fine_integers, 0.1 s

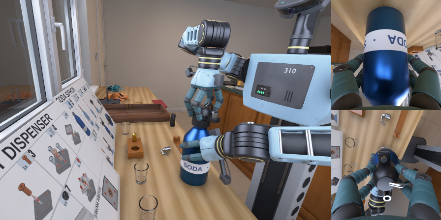R 439 -7 1095, 0 0 -100, -99 -14 0, 38, tips 18 -28 130, 19 27 130, -19 28 131, -19 -27 131. L 440 -1 970, -8 -82 -56, 99 -10 1, 84, tips 19 49 132, 19 -51 132, -19 -51 132, -19 51 132. Base. Camera 758 378 1253, -43 -85 -31, -90 43 7
43902,-717,109456,23675,-20570,-7,3834,1843,-2791,12993,1857,2663,13048,-1857,2848,13080,-1857,-2740,13070,44047,-109,96958,17345,15548,-9039,8405,1852,4936,13156,1857,-5090,13207,-1857,-5140,13178,-1857,5102,13181,0,0,0

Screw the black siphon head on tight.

43886,-618,109388,23592,-20679,3,4996,1843,-3491,12993,1857,3463,13048,-1857,3548,13080,-1857,-3440,13070,44178,-8,96672,17153,15784,-9005,6940,1871,38,12251,1757,1311,11105,-1757,1968,10683,-1757,-1385,10987,5,-8,-2
